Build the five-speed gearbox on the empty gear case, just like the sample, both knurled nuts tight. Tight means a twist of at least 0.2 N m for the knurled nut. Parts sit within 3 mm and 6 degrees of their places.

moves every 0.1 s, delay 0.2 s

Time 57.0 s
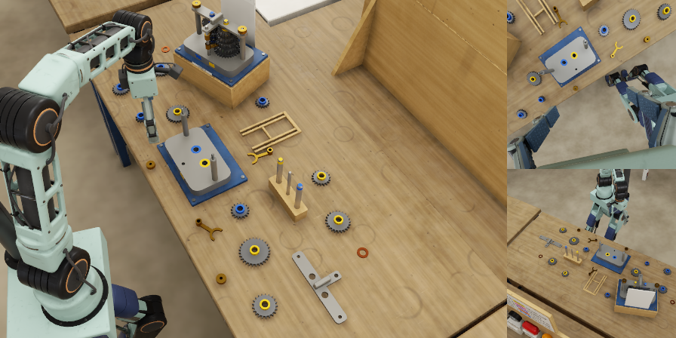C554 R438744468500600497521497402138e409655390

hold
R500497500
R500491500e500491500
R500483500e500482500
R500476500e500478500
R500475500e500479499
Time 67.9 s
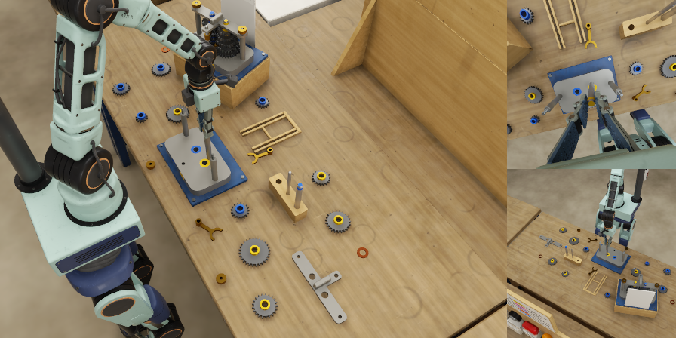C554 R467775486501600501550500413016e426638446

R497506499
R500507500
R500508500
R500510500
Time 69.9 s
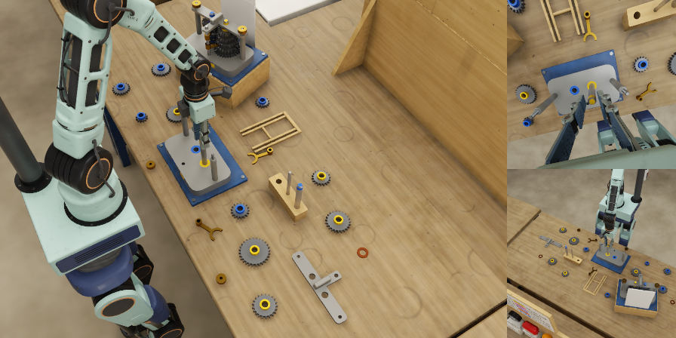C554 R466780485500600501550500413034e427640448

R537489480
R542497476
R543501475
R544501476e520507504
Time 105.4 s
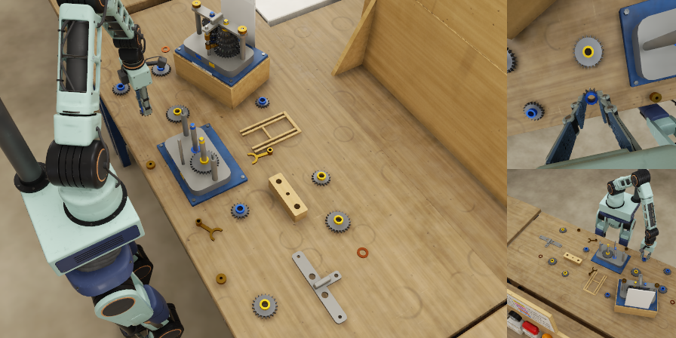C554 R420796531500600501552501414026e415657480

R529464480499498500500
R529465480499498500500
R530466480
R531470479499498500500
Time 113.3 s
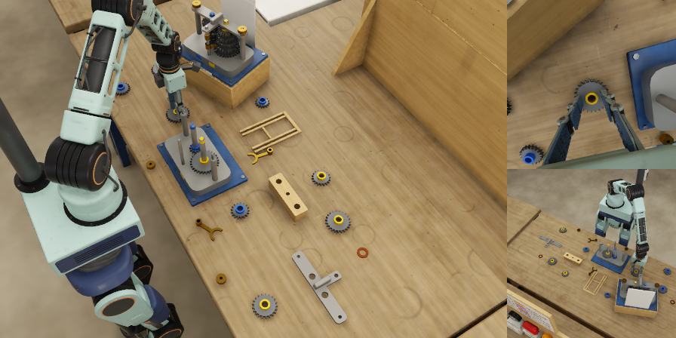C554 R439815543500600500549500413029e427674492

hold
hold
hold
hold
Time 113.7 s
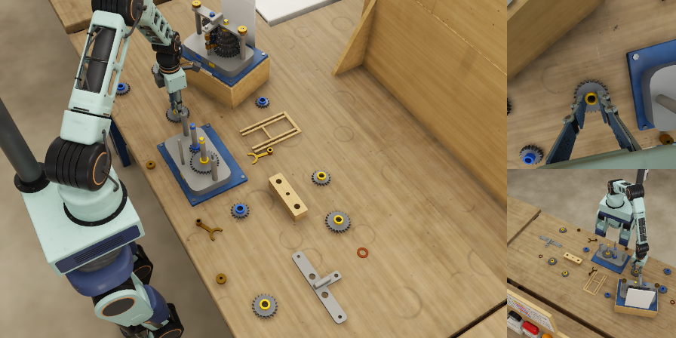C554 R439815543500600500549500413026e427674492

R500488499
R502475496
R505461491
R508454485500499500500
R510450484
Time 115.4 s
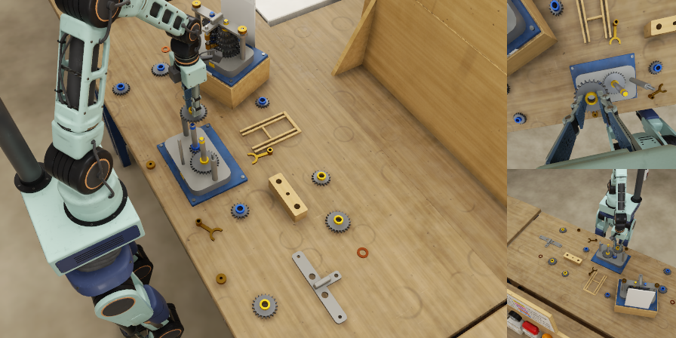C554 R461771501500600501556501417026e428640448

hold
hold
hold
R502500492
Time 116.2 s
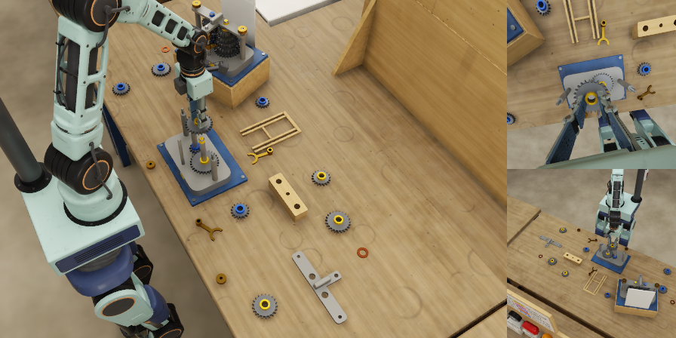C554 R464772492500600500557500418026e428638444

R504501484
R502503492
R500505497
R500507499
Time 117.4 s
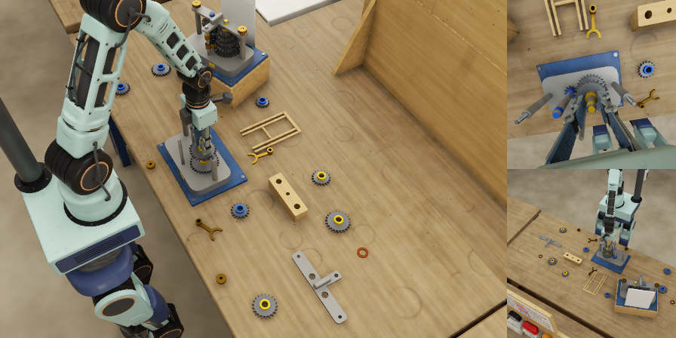C554 R466795485500600500557500418026e439646454

R500513500
R500506500
R500501500
hold
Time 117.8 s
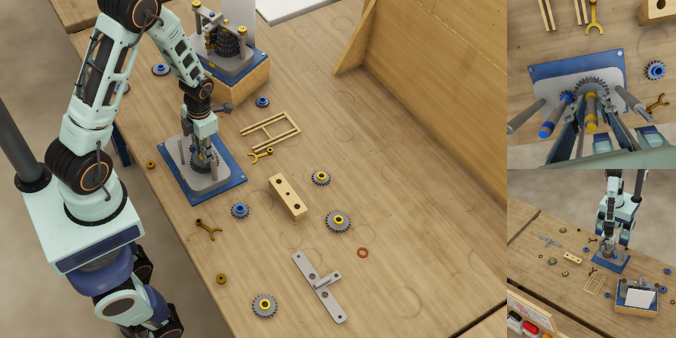C554 R466800485500600500557500418026e443650458

hold
R500502500500500500513
hold
hold
R500500500
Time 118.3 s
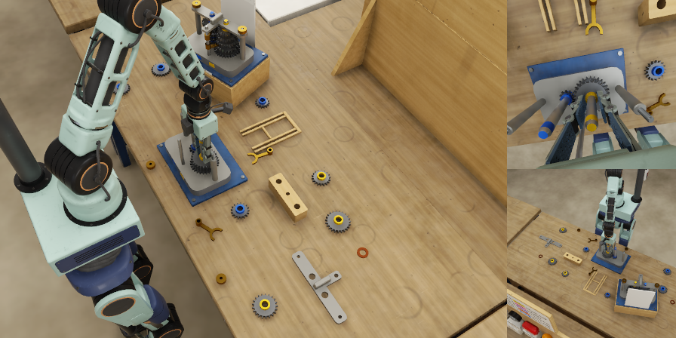C554 R466801485500600500557500418033e443650458

hold
hold
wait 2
R500487500500500500503
R500473500
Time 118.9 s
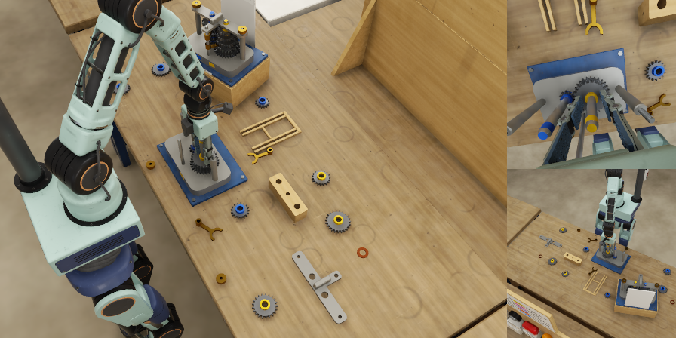C554 R466800485500600500557500418039e443650458

R500459500
R501454501
R506457510
R513465520
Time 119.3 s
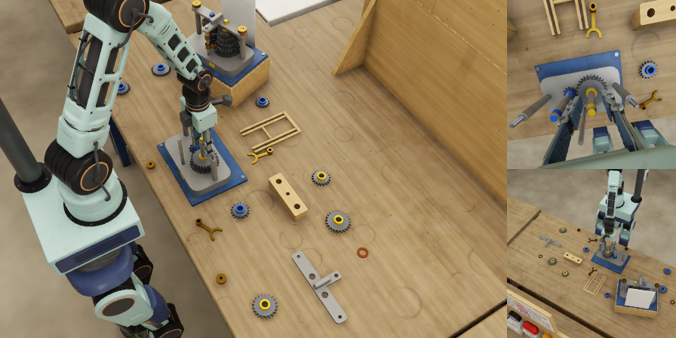C554 R466787485500600501557500418042e434641448

R521484532499501500500
R527499541500502500500
R528507544500502501500
R529508545
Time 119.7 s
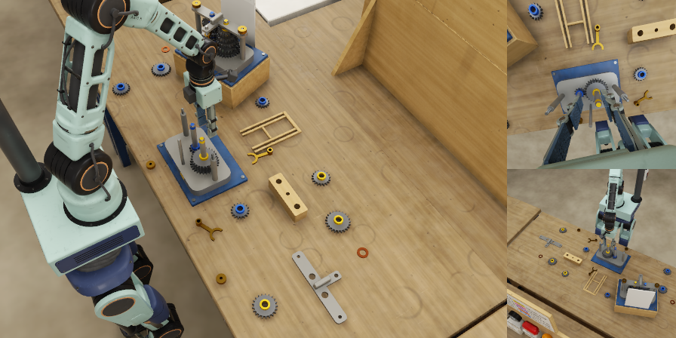C554 R472776495500600500556500417042e435643451

R528508544500501499500
R528509544501502499500
R528509544501502499500
R529508543
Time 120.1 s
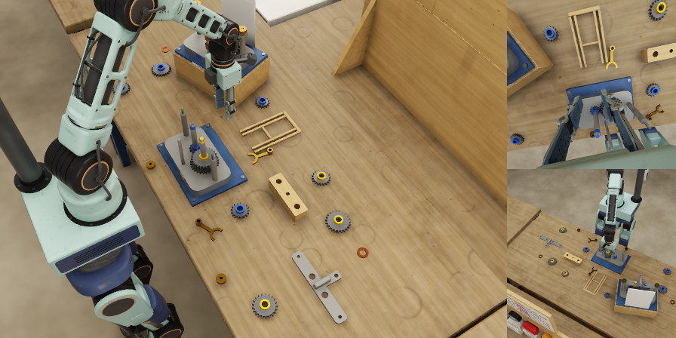C554 R485779514499600499554500416042e444654464

R529508544501502499500
R528509543
R529509543
R529509544501502499500
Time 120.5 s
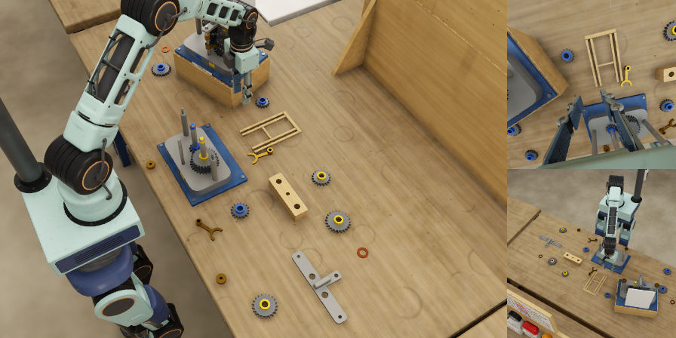C554 R497782533499600499552500414042e452669476

R526512540
R523516536
R515529524501501500500
R506542510
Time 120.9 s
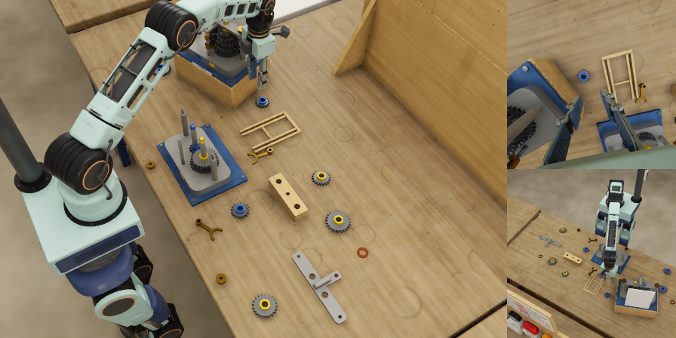C554 R508787551499600499550499413042e459694486

R502542502
R501533500
R501518501
hold
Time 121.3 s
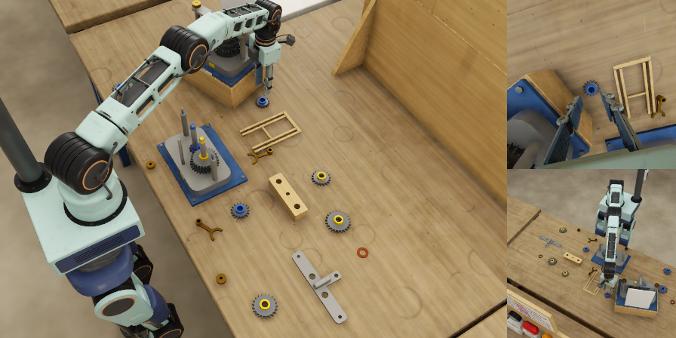C554 R511803555499600499549500413042e461708489

hold
hold
R500509499
R499517499
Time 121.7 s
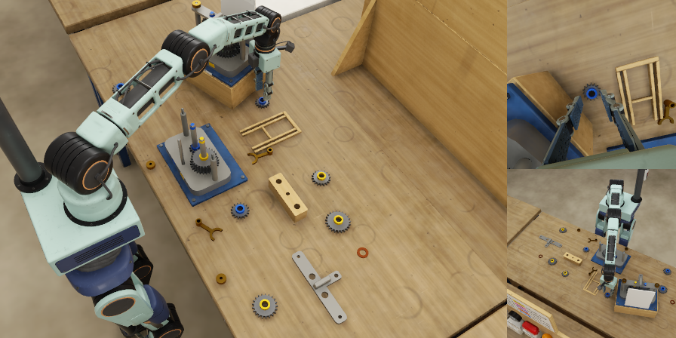C554 R511806555499600500549500413042e461708489

R499520500
R500517501
R500511500
R500506500
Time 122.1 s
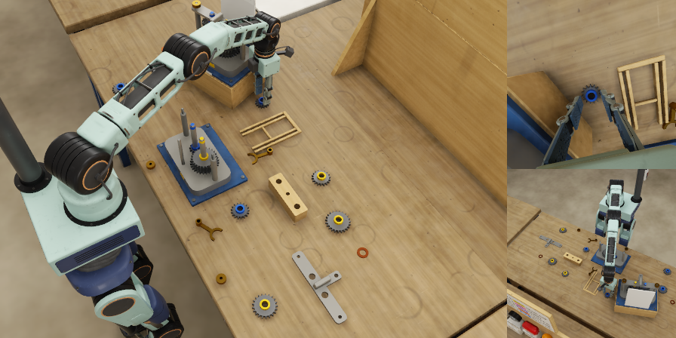C554 R511813555499600500549500413042e461714489

hold
hold
R500500500500500499460
R500500500500500499460
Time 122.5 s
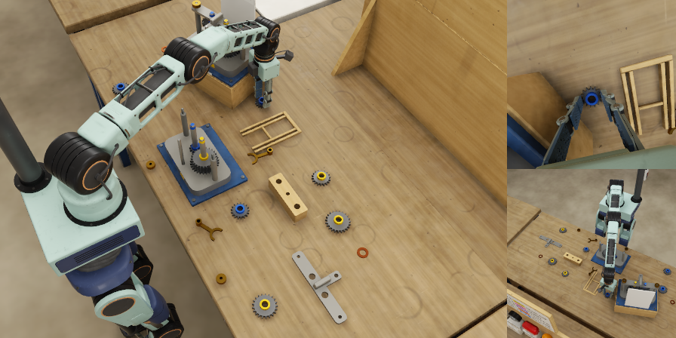C554 R511815555499600500549500413042e461714489

R500500500500500500460
hold
hold
hold
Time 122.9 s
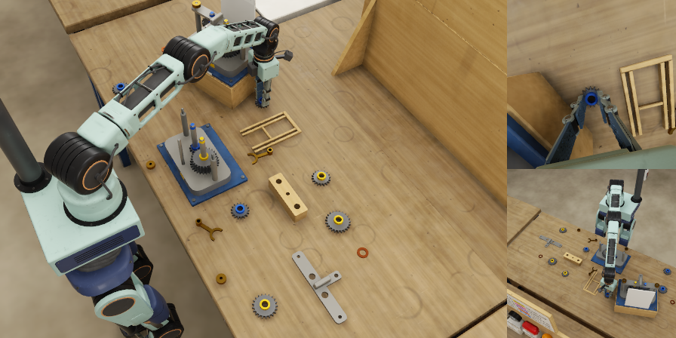C554 R511815555500600500549500413026e461714489

hold
hold
R500487500
R500473500
R498458497
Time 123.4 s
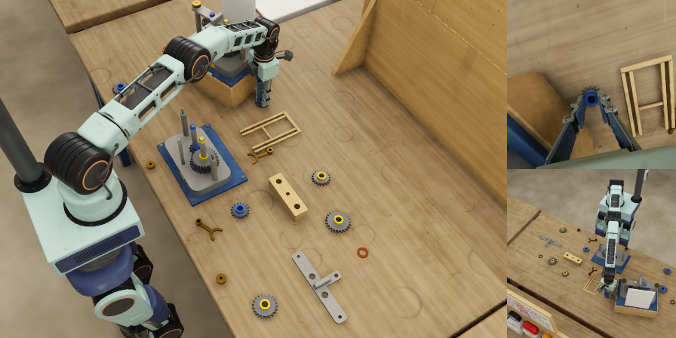C554 R511813555500600500549500413026e461712489

R494452492
R487452486500501500500
R480458479499502500500
R474466472499503501500
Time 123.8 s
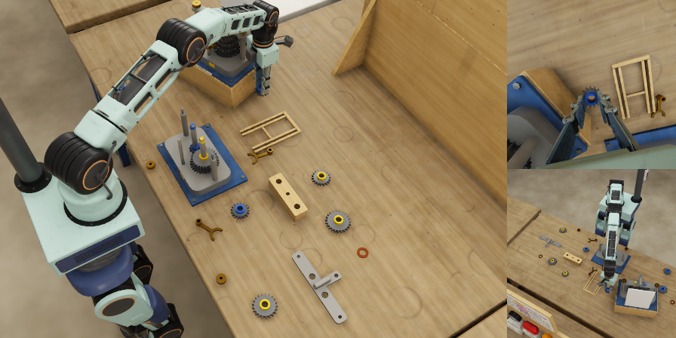C554 R507792551501600501548501412026e458693486

R470476467499503501500
R468482464499503501500
R465485462499503501500
R465487462499504501500
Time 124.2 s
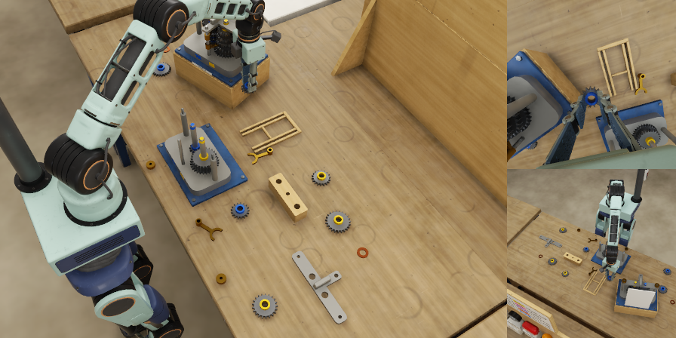C554 R496783538501600501545501411026e450669477

R466487462499504501500
R466487463499503501500
R465487462499503500500
R466487462499504500500
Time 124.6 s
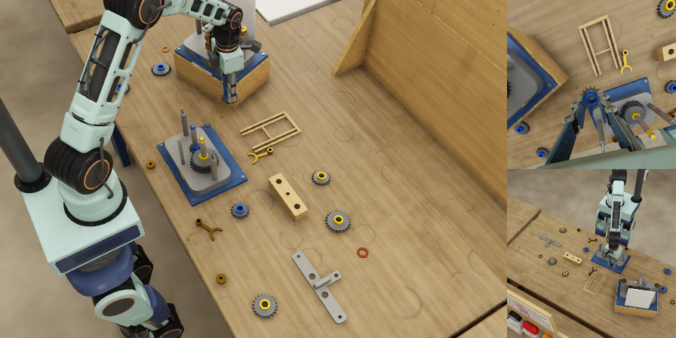C554 R481777522500600501540501408026e440653465

R467488464499503501500
R473490471499503501500
R481494480
R490497489
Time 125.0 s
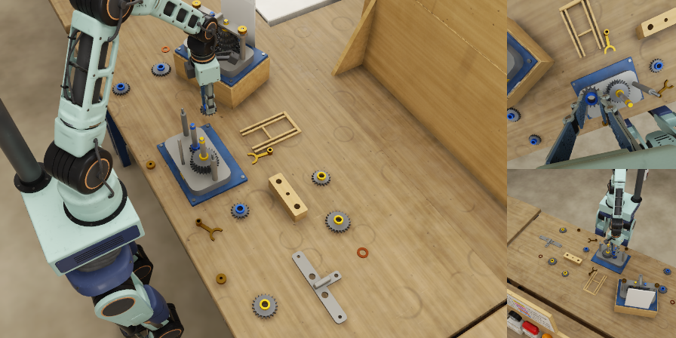C554 R467772507501600501536501407026e430642453

hold
hold
hold
R493501494
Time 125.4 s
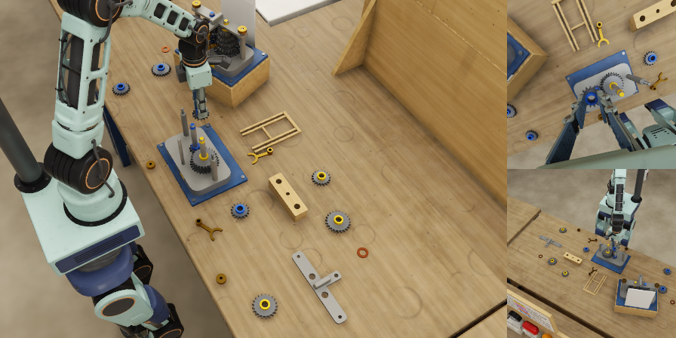C554 R464772504500600500535500406026e428641451

R487503487
R485504485
R488503488
R493505494499501501500
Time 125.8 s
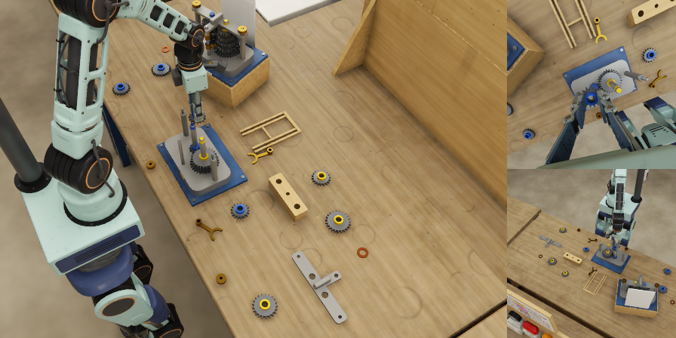C554 R459773499500600501535500406026e426639449

R497506498
R500507500
R500509500
R500518500
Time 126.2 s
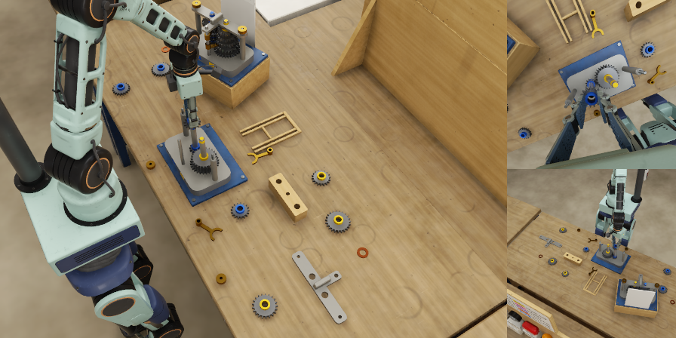C554 R458775498500600500535500406026e426640450

R500527500
R501533500
R500535500
R500533499
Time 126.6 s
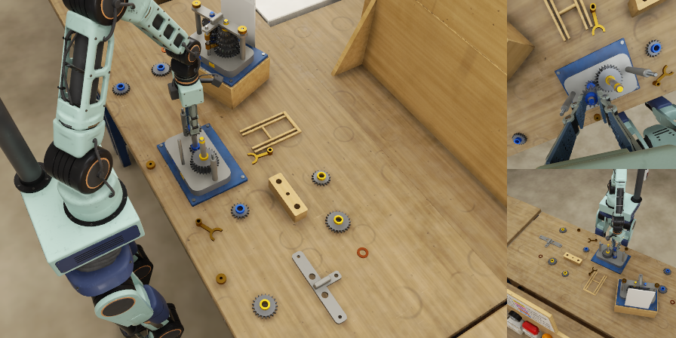C554 R458786498499600499535500406026e431644457

R500529499
R500521500
R500514500
R500506500
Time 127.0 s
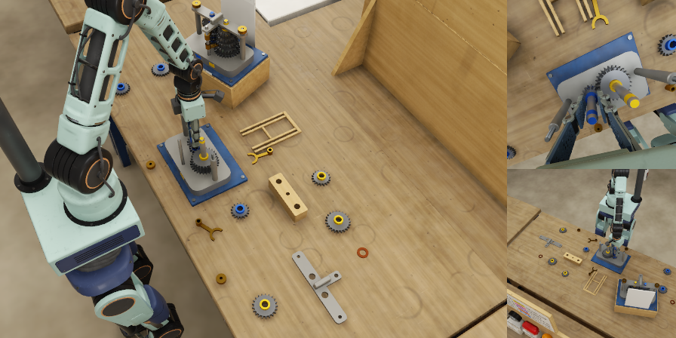C554 R458799498499600500534500406026e436651465

hold
hold
R500501500500500500513
hold
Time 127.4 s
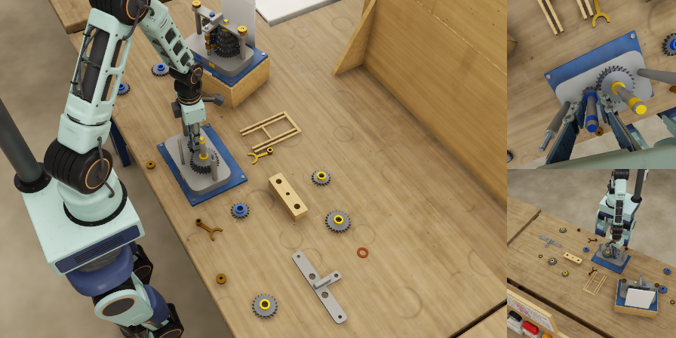C554 R458801498500600500534500406026e437652466

hold
hold
hold
hold
